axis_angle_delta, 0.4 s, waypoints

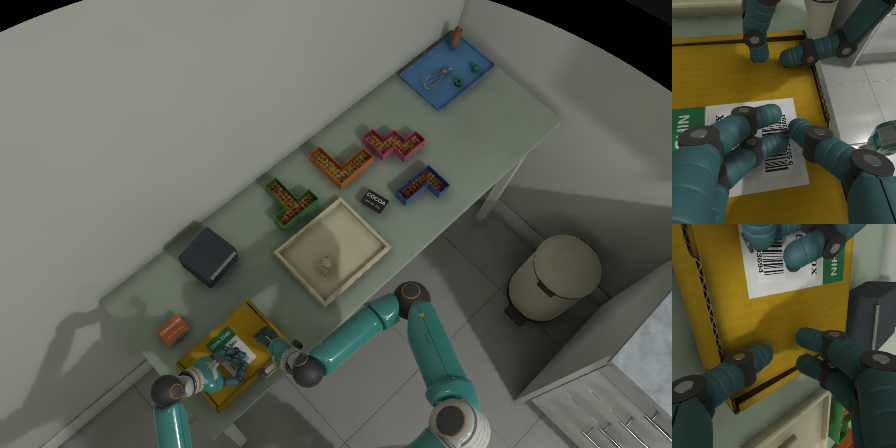R 506 -94 101, 65 2 -76, 76 0 65, 17, tips 0 -17 144, 12 17 147, -12 17 147. L 511 -12 99, -11 -74 -67, -99 15 0, 2, tips 0 12 146, 12 -10 147, -12 -4 143. Base. Camera 162 94 1714, 26 -31 -91, -68 -73 5

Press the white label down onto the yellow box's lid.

right position: 0.1 0.0 -0.9; rotation: -0.11 0.99 -0.04 0.6; gripper: 3.2; thumb: 0.0 -1.5 0.5; index: 0.0 -0.1 0.0; middle: 0.0 0.0 0.0
left position: -0.1 -2.7 -0.4; rotation: 0.39 0.85 -0.35 0.6; gripper: 1.2; thumb: 0.0 0.0 0.0; index: 0.0 0.0 0.0; middle: 0.0 -2.2 0.8
base: 0.0 0.0 0.0
